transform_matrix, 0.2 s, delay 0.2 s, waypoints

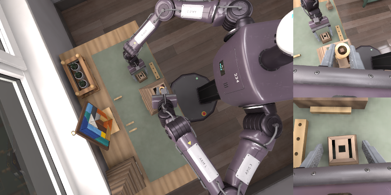R 499 -166 40, -24 53 -81, 91 41 0, 85. L 409 5 374, -7 -66 -74, -100 9 0, 29. Base. Camera 503 125 1191, -2 -11 -99, -99 16 0
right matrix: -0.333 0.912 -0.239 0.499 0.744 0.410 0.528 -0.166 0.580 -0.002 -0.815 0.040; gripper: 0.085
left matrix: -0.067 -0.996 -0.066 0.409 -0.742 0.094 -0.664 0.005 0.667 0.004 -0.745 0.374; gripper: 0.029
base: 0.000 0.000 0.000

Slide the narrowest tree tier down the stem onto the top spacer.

right matrix: -0.331 0.915 -0.229 0.499 0.748 0.403 0.527 -0.166 0.575 0.003 -0.818 0.041; gripper: 0.062
left matrix: -0.067 -0.996 -0.064 0.408 -0.742 0.093 -0.664 0.005 0.667 0.003 -0.745 0.346; gripper: 0.040
